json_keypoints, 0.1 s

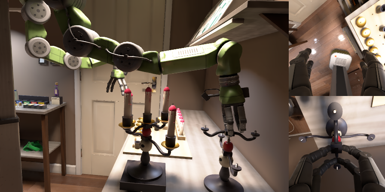R 467 -651 1009, 13 -18 -98, 80 60 0, 22, tips 18 -20 146, 18 19 146, -18 6 142, -18 -6 142. L 547 180 1011, 0 0 -100, 17 -99 0, 126, tips 18 74 147, 18 -74 147, -18 -74 147, -18 74 147. Base. Camera -173 -928 1217, 65 74 -17, 76 -65 4
{"right": {"points": [451.4, -629.6, 1126.3, 449.7, -663.4, 1009.2, 483.5, -637.9, 1009.0], "thumb": [18.2, -19.8, 146.4], "index": [18.4, 18.7, 146.3], "middle": [-18.4, 6.3, 142.2], "ring": [-18.4, -5.9, 142.3]}, "left": {"points": [546.7, 179.5, 1131.2, 559.2, 107.8, 1011.0, 534.0, 251.7, 1011.4], "thumb": [18.4, 74.0, 146.6], "index": [18.4, -74.1, 146.5], "middle": [-18.4, -74.1, 146.5], "ring": [-18.4, 74.1, 146.5]}, "base": [0.0, 0.0, 0.000]}

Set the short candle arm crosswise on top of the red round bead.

{"right": {"points": [451.7, -629.6, 1117.7, 455.8, -658.9, 1000.6, 477.8, -642.3, 1000.5], "thumb": [18.2, -5.3, 141.3], "index": [18.4, -0.4, 138.9], "middle": [-18.4, 0.6, 139.8], "ring": [-18.4, -1.0, 139.1]}, "left": {"points": [546.2, 179.7, 1131.4, 558.8, 108.0, 1011.3, 533.6, 251.9, 1011.5]}, "base": [0.0, -0.1, 0.000]}
